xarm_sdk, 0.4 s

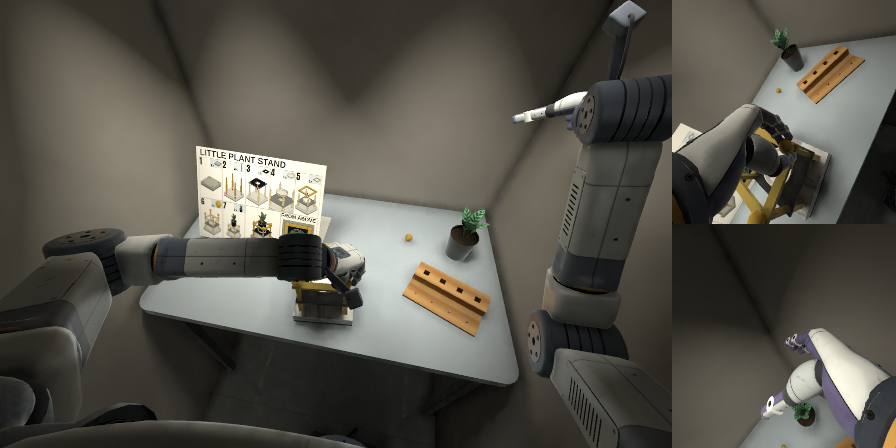R 678 -270 1321, 74 34 -57, 42 -91 0, 96, tips 15 -12 123, 21 106 124, 4 106 125, -13 107 122, -28 104 102. L 442 52 1009, 0 1 -100, -84 54 0, 17, tips 16 -30 124, 24 -62 125, 6 -63 125, -9 -40 58, -21 -40 53. Base. Camera 126 15 1569, 65 13 -75, 19 -98 0
right.set_servo_cartesian([677.7, -270.3, 1321.3, 179.9, -55.1, 24.9])
right.set_gripper_position(850)
right.move_thumb(15.0, -12.1, 123.1)
right.move_index(21.1, 105.7, 124.2)
right.move_middle(4.0, 106.3, 125.3)
right.move_ring(-12.5, 106.7, 121.6)
right.move_little(-28.1, 104.4, 102.2)
left.set_servo_cartesian([441.6, 52.0, 1009.3, 179.8, 0.4, -122.8])
left.set_gripper_position(152)
left.move_thumb(15.9, -30.2, 124.0)
left.move_index(24.0, -61.8, 125.0)
left.move_middle(5.6, -63.0, 125.0)
left.move_ring(-9.4, -40.2, 58.5)
left.move_little(-21.1, -39.6, 53.0)
base.move(0.0, 0.0, 0.0)

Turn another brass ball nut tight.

right.set_servo_cartesian([678.4, -270.8, 1320.8, 179.8, -55.0, 25.0])
right.move_thumb(14.9, -12.0, 123.1)
right.move_index(21.1, 105.6, 124.3)
right.move_ring(-12.6, 106.7, 121.6)
left.set_servo_cartesian([442.4, 53.0, 1009.1, 179.7, -0.1, -163.7])
left.set_gripper_position(18)
left.move_thumb(14.9, -38.4, 122.0)
left.move_index(23.1, -57.3, 123.9)
left.move_middle(6.5, -59.2, 123.2)
left.move_ring(-10.4, -41.7, 56.6)
left.move_little(-21.3, -41.1, 51.3)
base.move(-0.1, 0.0, 0.0)
